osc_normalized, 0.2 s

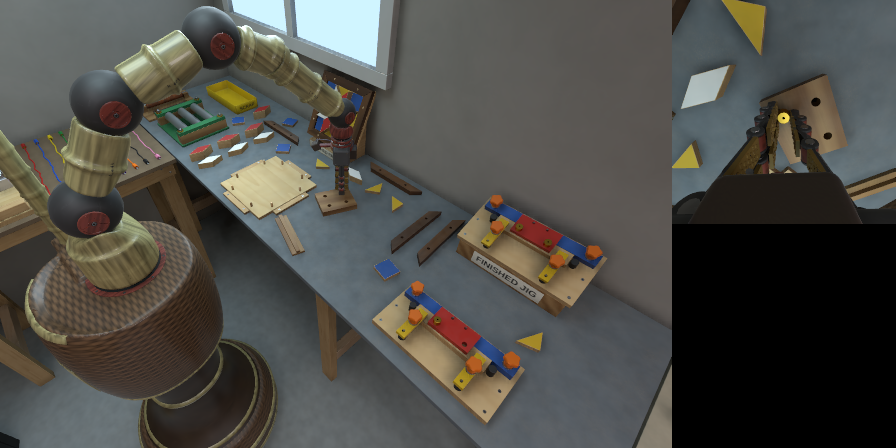R 691 -115 43, 1 0 -100, -76 -65 -1, 15. Base. Camera -9 -743 820, 51 48 -71, 68 -74 -1

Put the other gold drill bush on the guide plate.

[0.004, 0.003, 0.030, 0.000, 0.000, 0.000, 0.86, 0.000, 0.000, 0.000]
